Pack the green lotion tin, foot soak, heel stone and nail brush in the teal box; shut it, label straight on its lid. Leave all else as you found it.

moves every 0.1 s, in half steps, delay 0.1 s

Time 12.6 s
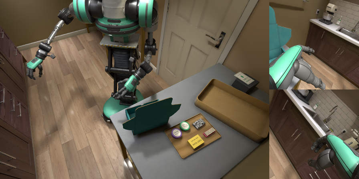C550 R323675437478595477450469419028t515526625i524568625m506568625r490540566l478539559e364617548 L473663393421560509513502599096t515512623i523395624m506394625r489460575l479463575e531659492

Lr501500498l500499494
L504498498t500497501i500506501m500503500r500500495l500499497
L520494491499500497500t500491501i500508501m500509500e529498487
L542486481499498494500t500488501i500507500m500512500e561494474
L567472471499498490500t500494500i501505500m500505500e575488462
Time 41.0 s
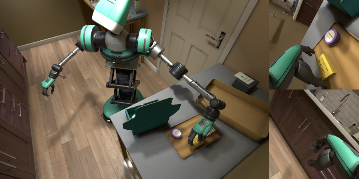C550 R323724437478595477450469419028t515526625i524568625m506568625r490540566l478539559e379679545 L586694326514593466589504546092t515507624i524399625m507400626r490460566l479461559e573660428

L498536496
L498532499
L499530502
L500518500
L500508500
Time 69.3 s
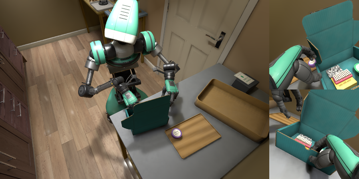C550 R507695380540590482537467414000t517536624i525549624m507547622r490545558l479539553e407707425 L543674375476585452474541587049t515486624i523422626m507421626r490460566l479461559e579698477

L465508469482470491500i502499500
Ri495489495r500499499l500501499 L469510462482470491500
L473510455481472493500
L480510448479472492500i501498500
L489510449481476493500i500498500e468504476
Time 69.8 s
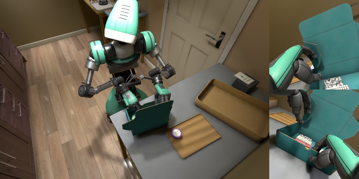C550 R507696380540590483538467414000t517536624i522550624m507547622r490545558l479540552e407707425 L536675367496576436456556570049t515486624i525423625m506421626r490460566l479461559e570702471

Rt502529487i498488494m498493496l500501499 L498508454486482496500i500497500
L504506467491488499500
L503504480
L502504489498498499500i500496501
Li499496501
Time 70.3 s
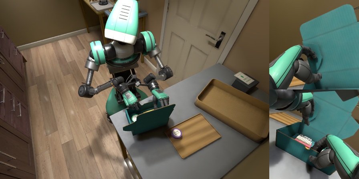C550 R507696380539590482538467414000t517536624i525549624m505547622r490545558l478541551e407707425 L536675360505570429449563559049t515486624i524422625m506421626r490460566l479461559e565703467

L498500499502502501500
L494492510504504500500i500496500
R501528494 L485480524504506500500i500497500
R500522496 L476464535506506501500
R502516497 L475450536506506501500
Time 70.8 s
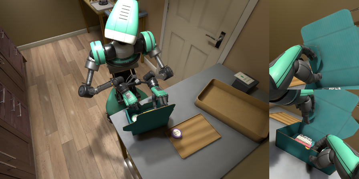C550 R507696380539590483538467413000t517536624i525549624m505547622r490545558l478541551e407707425 L533672364503571430451563561051t515486624i523419626m506421626r490460566l479461559e565703467

R501510498 L477438533506506501500
R501508498 L483440525504504500500e498466477
L487450518i500501500
R501508498 L494468510
L497488505i500502500
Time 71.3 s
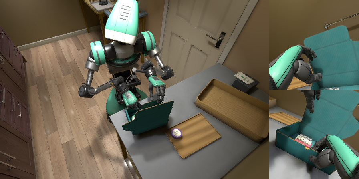C550 R507695380540590483537468413000t517536624i525550624m505547622r490545558l478541551e407707425 L528659371501573432453560564051t515486624i523419626m506421626r490460566l479461559e564697462

hold
hold
L501502498
hold
hold
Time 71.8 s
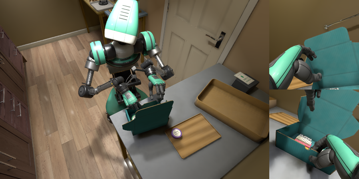C550 R507695380540590483537467413000t517536624i525549624m505547622r490545558l478541551e407707425 L528658371501573432453560564050t515486624i523420626m506421626r490460566l479461559e564696462

L502504497
hold
hold
L501502498
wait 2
R501506498t501522491i496491496m500494496 Lt500497500i500503500m500503500
R501504498t500508498i498497499m500498499 Lt500492500i500509500m500509500
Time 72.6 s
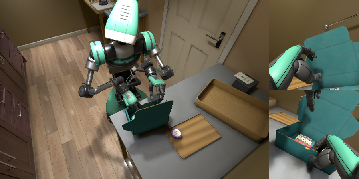C550 R507695380540590483537467413000t517536624i525549624m505547622r490545558l478541551e407707425 L529658371501573432453560564050t515486624i523420626m506421626r490460566l479461559e564696462

R501502498t500499500i500501500m500501500r500500501 Lt500499500i500502500m500502500
R501498498t500499500m500501500r500500501 Lt500490499i500505499m500505499r500500499l500500499
R495484497t500499500i501502500m500502500r500501500 Lt500499500i500504500m500503500r500500501l500500501
R484466495t500498500i501502500m500502500r500500499 Lt500496500i500506500m500505500r500500501l500500501
R470452491t500495500i501507500m500508501r500499501l500499501 Lt500497500i500504500m500503500
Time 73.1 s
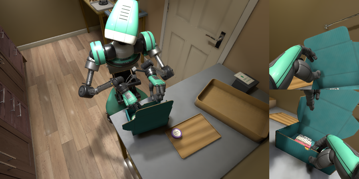C550 R506695380540590484536468413003t517533624i526552625m504549622r490545558l478541551e407706425 L529659371501573432453560564034t515478624i523428625m506429625r490460566l479461559e564696462

R455448486t499489500i501514500m501515502r500498502l501498503 L498502503502502501500t500493499i500504499m500504499r500500499l500500499
R436448482501496498500t499485500i500517500m501520502r500496504l500499505 L495512509504506500500t501482496i499509498m500509497r500500497l500500497
R422446478502492497500t499484500i499519501m501521502r500498503l500499503 L490524517509510501500t500499500i500501500m500501500r499500500l500501500
R409450468505490496500t499491500i498514501m501514501r500497504l500500502 L483542532516514501500t500505501i501497501m500497501r500500501l500500501
R406452454505488496500t499497500i498508500r500498504l501500502 L478558543521520504500
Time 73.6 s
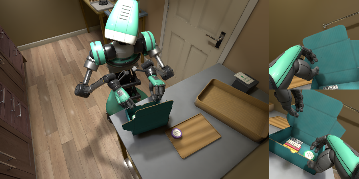C550 R494682376542589485538468413040t516517624i526571625m505572625r490542561l478539555e400701424 L528661372498575434455558568014t516466622i523437624m506437624r490460565l479461558e565697463

R412460434502488497500i498503500m501503500 L477570542523524505500i500498500
R422466417500490500500r500500502l500500502 L475572534525526506500
R439476401499492502500l500500502 L475566525525524506500e508518521
R454480392495494504500 L474554519525522506500
R469486387494494506500l501500501 L480548513520516505500
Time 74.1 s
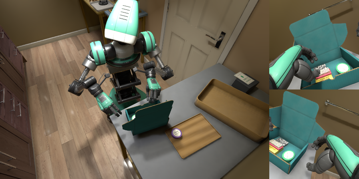C550 R473672358544589491545469417051t515514624i524579626m506579625r490540566l478539558e392694424 L521677382484586452468542585027t515474624i523432625m506432625r490460566l479461560e567704470

R480486384494496506500 L486540508512510503500
R497488383494494506500l500500501 L493526503506506501500
R515488392494490506500 L499510502
R547494442496484502500
R572504497499480497500
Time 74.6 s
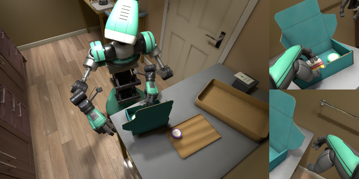C550 R470669330541591490553468421051t515514624i524579626m506580625r490540566l478539559e405683413 L517686384478590462475532591027t515474624i523432625m506432625r490460566l479461560e567706472

R569522526500484496500
R546530524501492498500
R522524514
R509510505
hold
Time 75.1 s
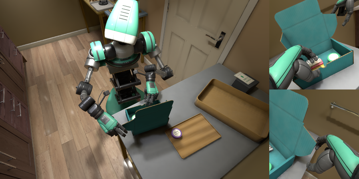C550 R483673332543590496560467427051t515514624i524579626m506580625r490540566l478539560e412684412 L518686384478590462475532591027t515474624i523432625m506432625r490460566l479461560e567706472

hold
hold
hold
L499498502
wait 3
L499510502t500496500i500504500m500505500
L501522503
L501532503t500496500i500504500m500505500
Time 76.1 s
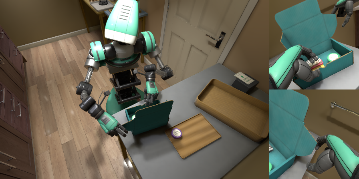C550 R483673332543590495560467427051t515514624i524579626m506580625r490540566l478539560e412685412 L517686384478590462475532591025t515473624i523433625m506433625r490460566l479461560e567707472

L502536501t500496500i500504500m500505500
L502534501i500504500m500505500
L499530502t500497500i500505500m500505500
L499516502t500497500i500505500m500505500
Lt500497500i500505500m500505500
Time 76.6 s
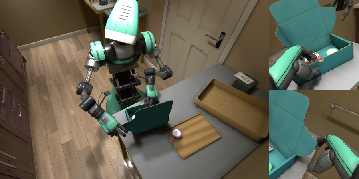C550 R483673332543590495560467427051t515514624i524579626m506580625r490540566l478539560e412685412 L518694385478590462475532591012t515468624i523440625m506442625r490460566l479461560e567711477

Lt500496500i500505500m500505500
R499500502 L500508500i500505500m500505500
R496498518 L502516497t499500500i500503500m500501500
R491498537501500498500 L501524494t500493497i499503498m499502498r500500499l500500499
R491498556505504496500 L502534492t502481493i498507496m499507495r500500498l500500497
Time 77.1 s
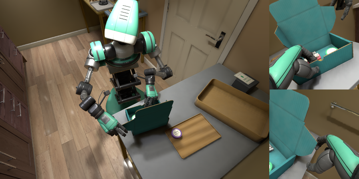C550 R483673333543590495560467427051t515514624i524579626m506580625r490540566l478539560e411685412 L518694385478590462475533591002t515465625i524447626m506449625r490460565l478461560e567711477

R498498564507508493500 L502540492t503471487i497511494m499512493r500499498l501500497
R514500565509512494500 L504540493t503471487r500499498
R530502558508516495500 Li498510495r500499498l501499498
R550504549505522496500 Ll501499498
R562506540500528496500 Ll500500498
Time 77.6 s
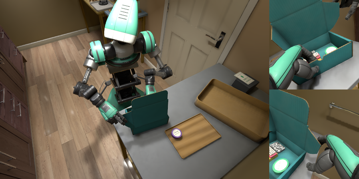C550 R483672349547588495552468421052t515514624i523581626m506580625r490540566l478539560e404692418 L517695385479590462477534591000t516463623i522450623m505452623r490455560l479460556e567711478

R565508528495530497500i501496500 Lr500501499l500500498
R564510518489530498500i502494500 Lr500501499l500500498
R561510512486528501500i502491500 L502534492
R557512507483528501500e531510496 Lr500501499l500499498
R558516501481526500500i503487500
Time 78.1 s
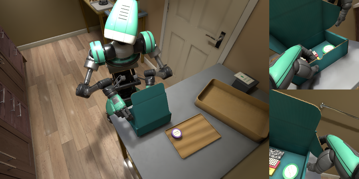C550 R494672354547585475526460412054t515514624i521587625m506580625r490540566l478539560e408697418 L518695384479590461475534591000t517461623i523447624m505451623r490455557l479460553e567711478

R561518493479524499500i504486499
R556514481480524497500i503487499
R547512473482524496500i504491499
R534510467484520495500i503497500
R523510470488514497500i502501500
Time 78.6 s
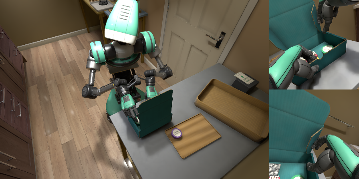C550 R506674351540577451504445416047t515514624i524572624m506580625r490540566l478539560e418700418 L518696384478589460475534591000t517460623i523447624m505451623r490456556l478459551e567712478

R514506478i502503501
R507504488497502501500i502506501
Ri501507501
R502502497i501509501
R500494507502498501500i500509501
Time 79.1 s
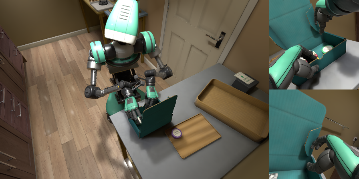C550 R508675347539574444498441420047t515514624i526572624m506580625r490540566l478539560e422701418 L518696384478589461475534591000t517460623i523446624m505451623r490456556l478459551e567711478

R499484521503496502500i500509501 L498530499
R498468534505494503500i499508501 L498524499
R498454541506492501500i499506500 L497516501
R499438539506492501500i499504500e506470483 L497510501
R498432534i499502500 L496506502
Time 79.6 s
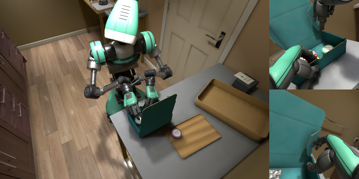C550 R508669354540575448501443418052t515514624i524582626m506580625r490540566l478539560e422700418 L518696384478590461475533591000t517460623i523446624m505451623r490456556l478459551e567712478

R497440524502496504500i499500500
R498456518i500499500
R499476509i501498500
Ri501497500
Ri500497500
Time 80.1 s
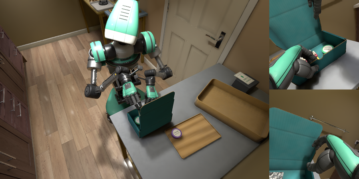C550 R507657360540577450504444417052t515514624i523582626m506580625r490540566l478539560e425693414 L518695384478590461475533591000t517460623i523446625m505450623r490456556l478459551e567711478

hold
hold
hold
hold
hold
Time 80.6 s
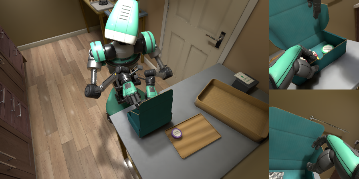C550 R507657360540577450504444417051t515514624i524580626m506580625r490540566l478539560e425693414 L518695384478590461475533591000t517460623i523446625m505450623r490456556l478459551e567711478

L499504497
L501500494
L504498490
L502496492
hold
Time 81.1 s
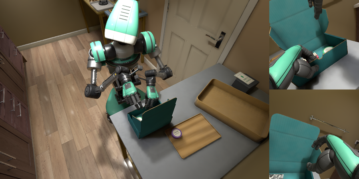C550 R507657360540577451504445417051t515514624i524580626m506580625r490540566l478539560e425693414 L519695383478590462475532591000t517460623i523446625m505451623r490456556l478459551e567711477

Lt501478490i497512495m500509495l500499500
Lt500483493i498509496m500506496r499500499
L500498500
hold
R495500497503498499500
R485502491503492499500
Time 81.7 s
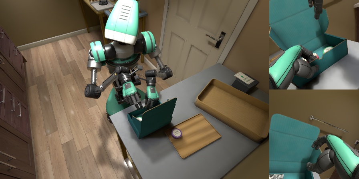C550 R507657360540577450504444417051t515514624i524580626m506580625r490540566l478539560e425693414 L519695382478590462475532591000t517461623i523446625m506450623r489456556l478458551e567711477

R464496482503484502500
R440486475504476505500
R423478469507470507500
R417478468510466506500
R428490465515466507500
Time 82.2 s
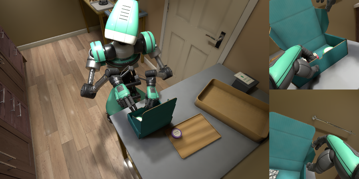C550 R497655355544580460519448416051t515514624i524580626m506580625r490540566l478539560e415692414 L519695382478590462475532591000t517461623i523446625m506450623r489456556l478458551e567711477

R446508462517468506500
R467524458518468504500
R486532458517468503500
R500536462511468502500
R510540469507468500500
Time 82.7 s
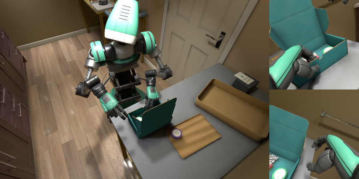C550 R485658346548586486545462419051t515514624i524580626m506580625r490540566l478539560e410688414 L519695382478590462475532591000t517461623i523446625m506450623r489456556l478458551e567711477

R517542480506472499500
R522540490503480499500
R519532500500490500500
hold
R502504501500500500500
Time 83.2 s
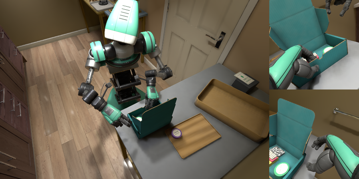C550 R489668342550587499561465429051t515514624i524580626m506580625r490540566l478539560e414688413 L519695382478590462475532591000t517461623i523446625m506450623r489456556l478458551e567711477

hold
hold
L502512497
R502500504 L504524493
R513504513 L505536491t501481492m500507496r500501500e508506514
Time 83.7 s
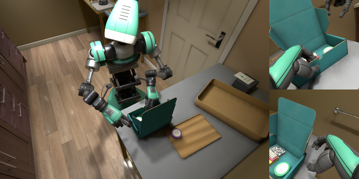C550 R489668342550587499561465429051t515514624i524580626m506580625r490540566l478539560e414689413 L519695382478590462475532591000t517461623i523446625m506451623r489456555l478458551e567711477

R527510521500504500500 L505546491t501478490i498511496m499508496
R542516528499514497500 L505548491t501476489i498513495m499509495
R550518529499522497500e497528512 L505548491t501474488m499509495
R552518523495528497500 Li497513494m500509495
R548514513489530498500
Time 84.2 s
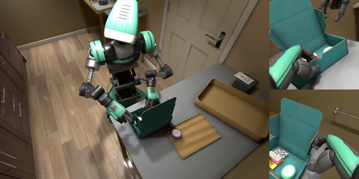C550 R496670348551586494554463424051t515514624i523579626m506580625r490540566l478539560e414693415 L519695382479590461476534591000t519461623i525447625m505452623r490456555l478458551e568710477

R544516506484532495500
R542516500483530494500i501500500
R544518494483530494500
R547518489483530494500
R546520479482528491500
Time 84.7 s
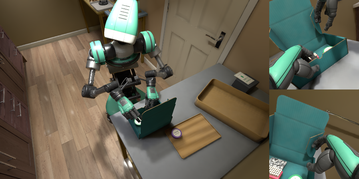C550 R506673351550581470531451418050t515514624i524578625m506580625r490540566l478539560e417700418 L519695382480590461477534591000t519461623i525447625m504452623r490456555l478458551e568710477

R544522471483526490500
R536520468486520492500i500502500
R526518469490514494500
R515512476495508497500
hold
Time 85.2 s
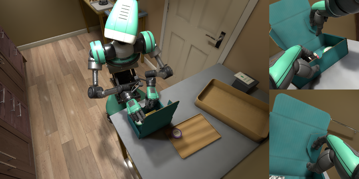C550 R515675345549572450510438422050t515514624i524578625m506580625r490540566l478539560e426706422 L519695382480590461477534591000t519461623i525447625m504452623r490456555l478458551e568710477

Ri500502500
R503504495
R500496504503498502500i500503500
R497486517503496502500 L505546491
R493466531504494505500i501503500 L504538493
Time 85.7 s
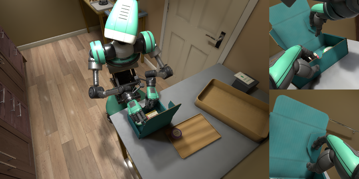C550 R515676345548571449509438422050t515514624i523579625m506580625r490540566l478539560e427706422 L519695382480590461477534591000t519461623i525447625m504452623r490456555l478458551e568710477

R490454539506494506500 L503528495
R491440537505494503500e496470479 L502518497
R495436532503494502500i500501500 L502510497
R495444523503496502500 L502508497
R497458517i500499500
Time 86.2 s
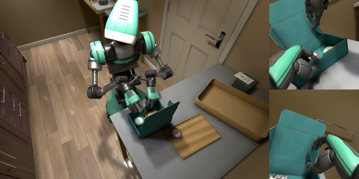C550 R512663355549574454514441421051t515514624i524581625m506579625r490540566l478539560e426701418 L519695382479590462476532591000t519461623i525447625m504452623r490456555l478458551e568710476

R498478508
Ri500498500
R501502498
hold
hold
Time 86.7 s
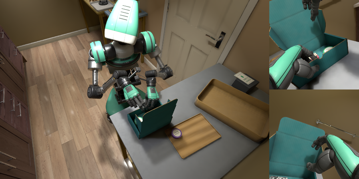C550 R512657357549575455515442420051t515514624i524580625m506579625r490540566l478539560e427698416 L519695382478590462475532591000t519461623i525447625m503452623r490457555l478458551e568710477

hold
hold
R502506497
hold
hold
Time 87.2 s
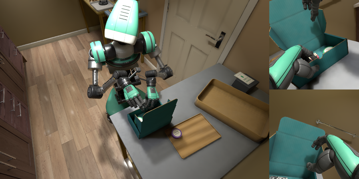C550 R512658357549575455515442420051t515514624i524579625m506579625r490540566l478539560e427698417 L519695382478590462475532591000t519461623i525447625m503452623r490457555l478458551e568710477

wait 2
Rt500497500i499504501m500502500r500500501
Rt500489501i499513502m499508501r500498512l501498505
Rt500480500i498517501m499517501r499508537l501500525
Rt500478499i498520498m498522500r497542552l497524545
Rt500485498m498518499r498567538l492559537
Ri499507498r499548516l493561514
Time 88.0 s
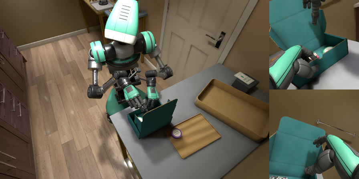C550 R512658357549575455515442420088t515495625i522599626m505597627r489551607l479541589e427698417 L519695382478590462475532591000t519461623i525447625m503452623r490457555l478458551e568710477

Rr500523500l496538496
Rr500510498l500514495
R500498500l500505497
R500488504494500499500
R498472515488500497500r500501500l500502499
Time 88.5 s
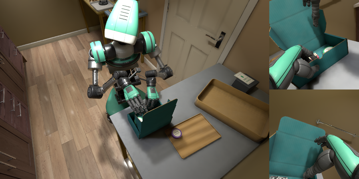C550 R512658357549575455515442420096t515488623i521606624m504606625r487606621l472602603e427698417 L519695382478590462475532591000t519461623i525447625m503452623r490457555l478458551e568710477

R493450531479502492500
R488426542474504489500
R492408535477506488500
R506398518481506493500
R525402482489504498500e544432471
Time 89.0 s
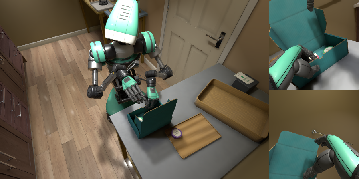C550 R510643364552563442509428431096t515488623i521606624m504606625r487607621l472604602e428697416 L519695382478590462475532591000t519461623i525447625m503452623r490457555l478458551e568710477

R542414451497504505500e551414470
R554428428503504511500e546398472
R561440420505502515500e531382477
R563454412505500515500e517374484
R564464408502500513500e527386498
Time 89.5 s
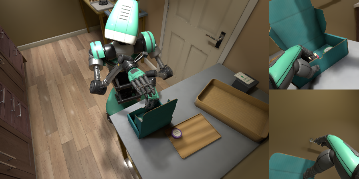C550 R520622353546564439511427433096t515488623i521606624m504606625r487607621l472604602e439674409 L519695382478590462475532591000t519461623i525447625m503452623r490457555l478458551e568710477

R565486406497498512500e544420508
R566508412491494511500e553452514
R556536429488492509500
R538550453486492503500
R512550488
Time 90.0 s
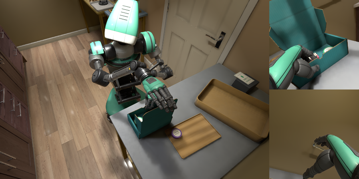C550 R536620332541566437521426436096t515488623i521606624m504606625r487607621l472604602e448656411 L519695382478590462475532591000t519461623i525447625m504452623r490456555l478458551e568710476

R490538520496498500500
R475520548
R469514561
R465512568
R465516568
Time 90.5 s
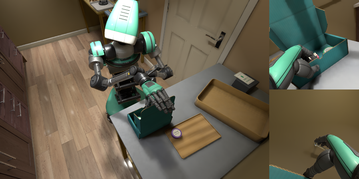C550 R534627338542563435523423440096t515488623i521606624m504606625r487607621l472604602e442666409 L519695382478590462475532591000t519461623i525447625m503452623r490456555l478458551e568710476

R465520568t501499500
R465522568
R467526569t501498499
R469528566
R473528556t500497499
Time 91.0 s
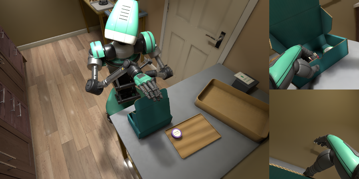C550 R525632355543563435522423440096t515489623i521606624m504606625r487607621l472604602e432676408 L519695382478590462475532591000t519461623i525447625m504452623r490457555l478458551e568710476

R478524543
R487516525
hold
Rt499496499
R501500498501500503500
